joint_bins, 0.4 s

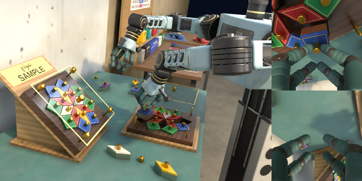R joints 57 81 -56 120 -98 69 99, 476 -292 173, 37 21 -91, -50 87 0, 21, tips 18 -18 131, 19 19 131, -19 18 132, -19 -19 131. L joints 93 22 -109 110 -105 49 117, 413 -60 91, 17 -39 -91, 92 40 0, 9, tips 18 13 131, 19 -13 130, -19 -8 129, -19 8 129. Torso joints 714. Base. Camera 741 875 522, -27 -89 -36, -96 25 10

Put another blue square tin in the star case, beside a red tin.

128 128 128 128 128 128 128 46 128 128 128 128 128 128 128 128 128 128 128 128 126 127 126 127 125 128 127 0 128 128 128 128 128 128 128 128 128 128 128 128 128 128 128 128
